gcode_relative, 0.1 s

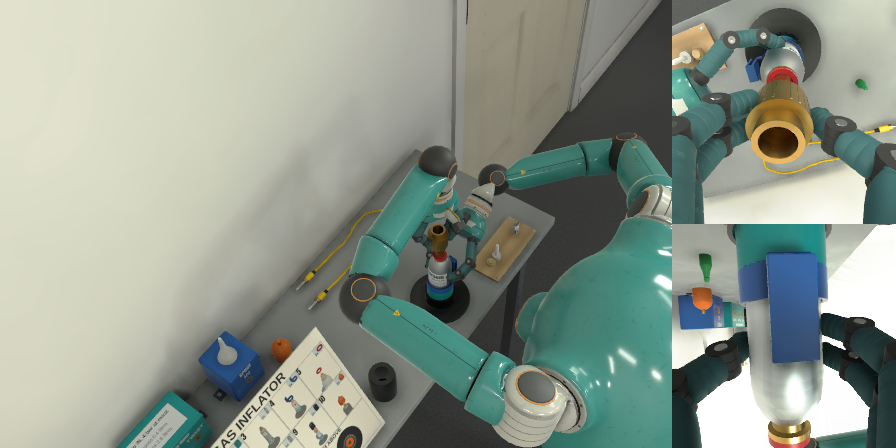R 425 -60 115, 0 91 -41, -100 0 0, 41, tips 0 -29 145, 12 30 146, -12 29 147. L 430 -55 241, 1 0 -100, 38 92 0, 32, tips 0 24 145, 12 -24 147, -12 -26 147. Base. Camera -132 773 1637, 44 -42 -80, -78 -61 -11

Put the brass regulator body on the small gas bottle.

T1 G91 G1 X0.0 Y0.0 Z0.0 A0.0 B0.0 C0.0 S26.3
T2 G91 G1 X-1.4 Y0.6 Z-4.5 A0.0 B0.0 C0.0 S17.9
